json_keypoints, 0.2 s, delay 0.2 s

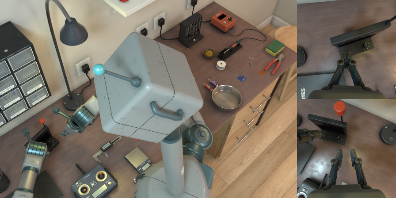R 592 -126 111, 54 9 -84, 16 -99 0, 24. L 657 -2 63, 45 -24 -86, -47 -88 0, 0. Base. Camera -76 373 1371, 28 -53 -80, -88 -48 1
{"right": {"points": [527.1, -137.0, 211.6, 588.1, -104.7, 111.0, 595.1, -148.1, 110.9]}, "left": {"points": [602.8, 26.8, 166.5, 651.9, -10.7, 63.1, 661.2, 7.0, 63.0]}, "base": [0.0, 0.0, 0.000]}

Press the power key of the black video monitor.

{"right": {"points": [526.9, -137.3, 211.7, 588.0, -104.9, 111.2, 595.0, -148.3, 111.0]}, "left": {"points": [610.9, 20.7, 140.9, 662.5, -17.8, 39.2, 671.7, 0.0, 39.1]}, "base": [0.0, 0.2, 0.000]}
